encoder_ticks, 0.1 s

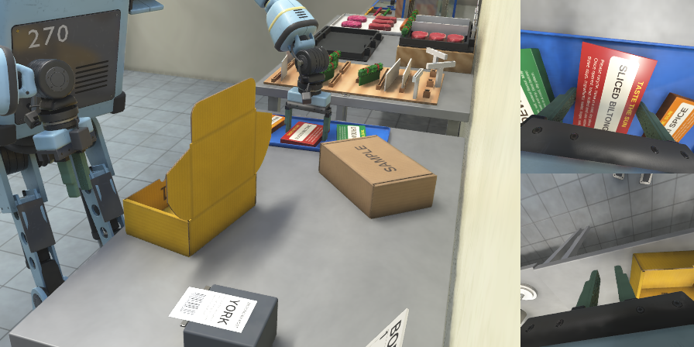R joints 92 48 -100 130 -121 78 -115, 365 -173 131, 20 4 -98, -37 93 -4, 26. L joints 91 83 -116 91 -93 52 -62, 322 572 18, -3 0 -100, -94 -33 2, 99. Torso joints 489. Base. Camera 1294 -691 659, -60 67 -44, 73 68 2
3090,2594,913,3529,672,2932,735,26,3080,2992,727,3080,994,2639,1346,99,489,0,0,2048

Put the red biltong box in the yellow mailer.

3090,2594,913,3529,672,2932,735,26,3080,2992,727,3080,994,2639,1346,96,489,0,0,2048
